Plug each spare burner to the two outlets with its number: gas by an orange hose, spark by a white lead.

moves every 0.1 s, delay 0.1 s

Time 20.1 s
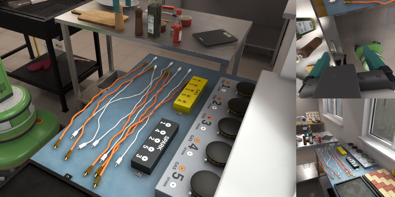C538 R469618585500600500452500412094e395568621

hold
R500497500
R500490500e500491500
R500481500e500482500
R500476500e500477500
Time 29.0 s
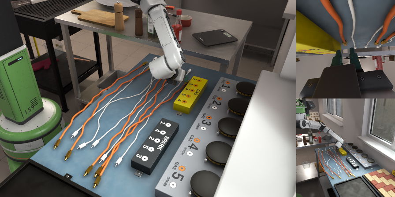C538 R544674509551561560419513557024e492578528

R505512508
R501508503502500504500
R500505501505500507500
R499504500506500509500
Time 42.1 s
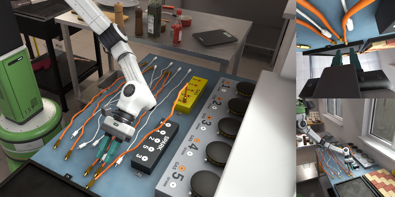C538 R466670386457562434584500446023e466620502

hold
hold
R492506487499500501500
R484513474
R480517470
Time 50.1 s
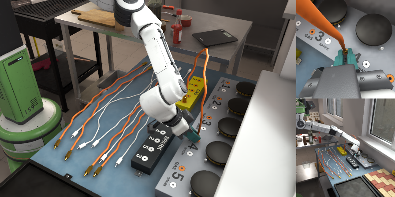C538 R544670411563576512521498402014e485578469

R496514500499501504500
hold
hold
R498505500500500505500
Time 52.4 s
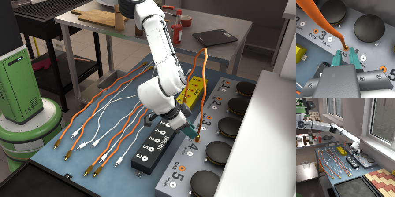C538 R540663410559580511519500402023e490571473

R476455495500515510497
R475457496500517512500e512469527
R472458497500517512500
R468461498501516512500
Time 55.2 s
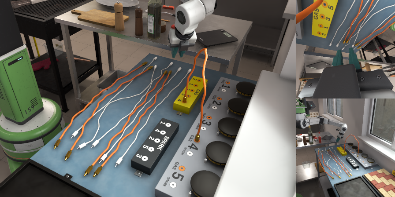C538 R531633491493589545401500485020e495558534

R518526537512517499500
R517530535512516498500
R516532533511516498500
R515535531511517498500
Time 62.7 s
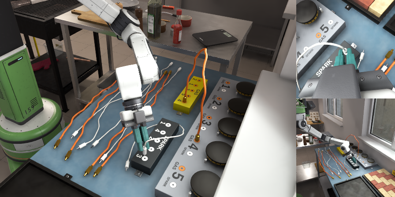C538 R499665392523579443407499463011e478607508

hold
hold
hold
hold
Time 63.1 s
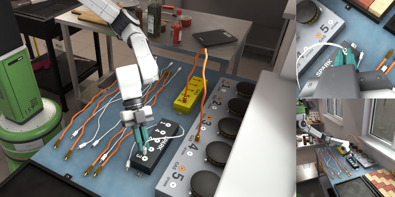C538 R499665392523579443407499463011e478607508

hold
R500504499
R500507499
R500508500
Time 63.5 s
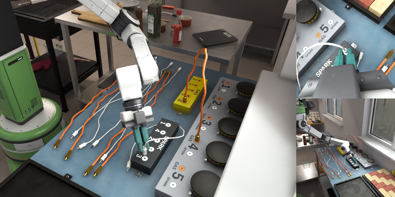C538 R499666392523579442407499463011e478608508

R501507501
R500506500
R500506500
hold
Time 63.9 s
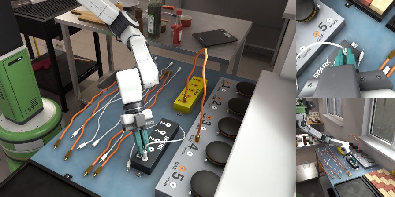C538 R499669392523579442407499463011e477609508

R500502500
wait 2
R500505500500500499500
R500508500
R499510500
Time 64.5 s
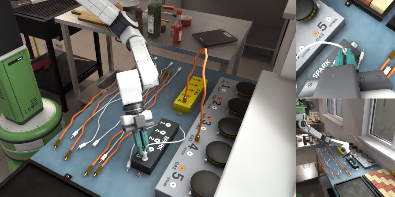C538 R499670392523578442407500463011e476609508

R499510500
R499511500
R499514500
R499515500502500500500
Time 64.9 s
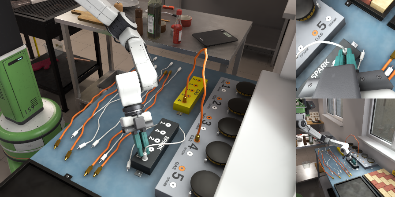C538 R499671392524577441407500463011e475610508

hold
hold
R500506500504500502500e506494494
R500500500
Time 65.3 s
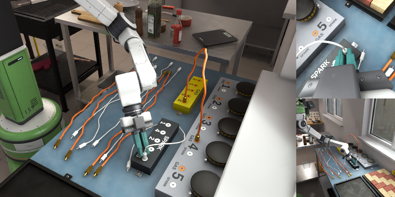C538 R499671392525576440407500463011e475611509

R500498500
R500498500502500501500
hold
hold
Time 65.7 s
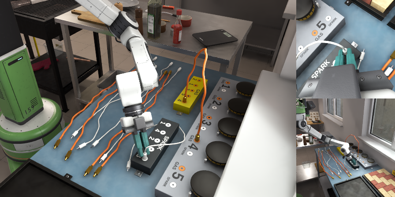C538 R499671392523579443407500463011e477609507

R500498500500500500511
hold
hold
hold
hold
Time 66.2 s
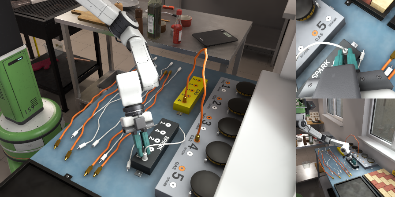C538 R499671392523579443407500463014e477609507

hold
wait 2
R497489506
R495477511
R494467515504500502500
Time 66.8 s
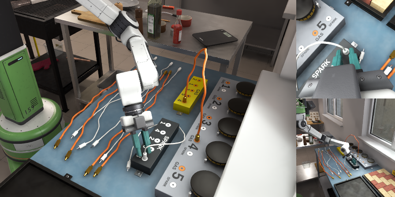C538 R499669393523579443407500463022e477609508

R494464517509499504500
R494463517514497506500e520473494
R493464516516495507500e522468486
R493465515518495508500
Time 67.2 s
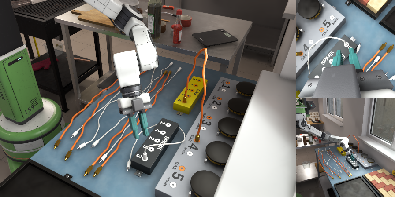C538 R496655400520585452408500461022e482602511

R493465516518494509500
R493464516517493509500
R493464516517492509500
R494463516517491509500
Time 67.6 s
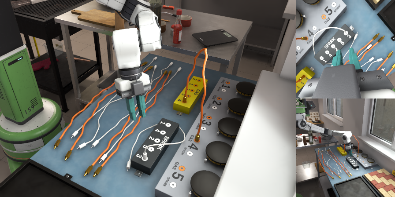C538 R493640406513596475412500453022e489589503

R493463516516490510500e510472482
R493463517514489510500e509471484
R493463517514489510500e510466488
R493463516513488511500e510461491
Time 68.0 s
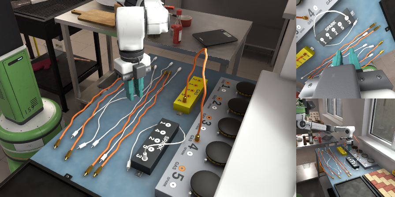C538 R491625413501600498419500441022e494578496

R494464517512487511500e509459495
R496465518511487511500e508459502
R498466520510486511500e506464505
R502469523509485510500e505466512
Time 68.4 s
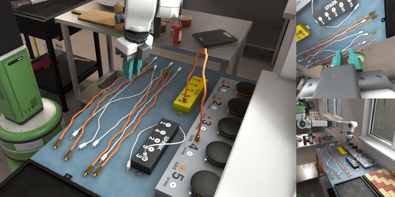C538 R489612420487598513430500429022e498562494

R506474525508485510500e504470516
R512488525507484511500e503477519
R516502522506483511500e502487517
R513518512505483510500e500506510
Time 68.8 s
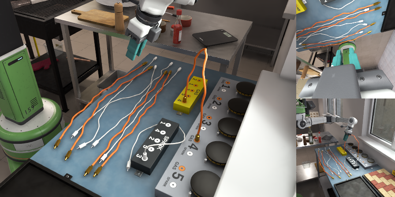C538 R490600429469593520446500416022e499549501

R506529501504483509500e500521500
R500536493503483509500e498530498
R497534490503483509500e497530496
R495531488502482508500
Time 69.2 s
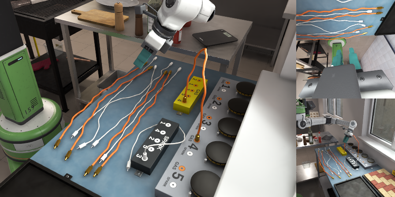C538 R494611432449585515472500404022e499556502

R494532488501482507500
R494530488500481507500
R494529488500481507500
R494529488499481506500
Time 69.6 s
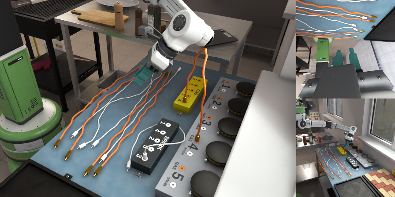C538 R492624427438578502498500400022e497568502

R495528488499481506500
R495527489499481505500
R495527489499481505500
R495527489498480504500
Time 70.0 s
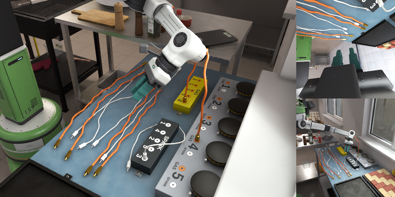C538 R490636422433572483525500403022e494580506

R495527489498480504500
R495525489498480503500
R495525489498480503500
R495525490497480503500
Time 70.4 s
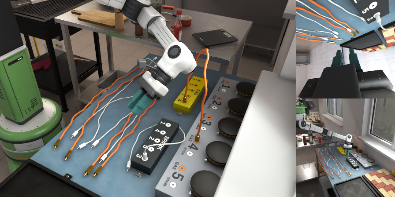C538 R488647418437568463551501414022e488592512

R495525490497481502500e483523517
R495524490498481502500
R496524490498480501500
R495523490498480501500
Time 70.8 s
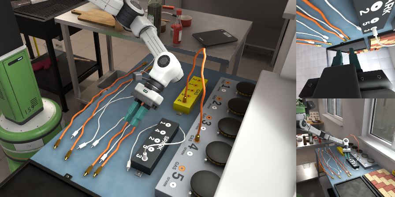C538 R486658413448564444573500432022e481602519

R496522491498480501500
R496521492499483501500
R496518493499487501500
R497511496
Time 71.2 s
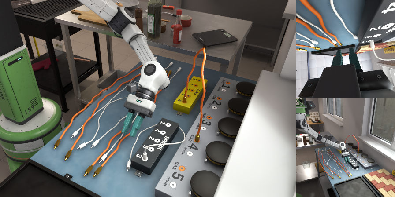C538 R484667410464562430589500455022e472611524

R499504498500498500500
R501500500e504497501
hold
hold
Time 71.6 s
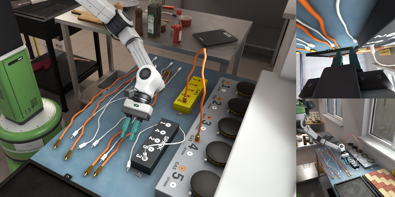C538 R484670408468561428592500460022e471613524

hold
R501506493500492499500
R502512486500484499500
R501515483500481500500
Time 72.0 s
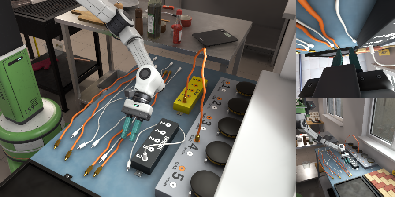C538 R484671407471562427593500464022e471613524

R503514483500481500500
R502515484500486500500
R500514486499492500500
R499510491
